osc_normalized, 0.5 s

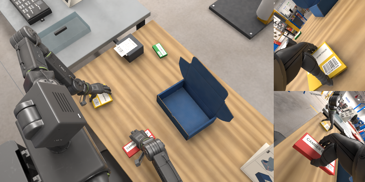R 283 -29 903, 0 0 -100, -8 100 0, 51, tips 13 8 105, 18 71 105, 3 71 105, -11 71 102, -23 74 92. L 267 316 816, 0 1 -100, -99 16 1, 81, tips 14 19 99, 17 -94 101, 3 -93 103, -10 -93 101, -23 -87 86. Base. Camera 164 -292 2034, 21 39 -90, 84 -55 -4

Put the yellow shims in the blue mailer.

[-0.001, 0.002, 0.000, 0.000, 0.000, 0.000, 0.11, 0.000, 0.000, 0.000, 0.000, 0.000, 0.000, 0.000, 0.000, 0.000, 0.000, 0.000, 0.000, 0.000, 0.000, 0.000, 0.172, -0.131, 0.249, 0.002, 0.006, -0.317, -1.00, -0.007, 0.012, -0.005, 0.001, 0.008, 0.000, 0.000, 0.000, 0.000, 0.000, 0.000, 0.000, 0.000, 0.000, 0.000, 0.000, 0.000, 0.000]
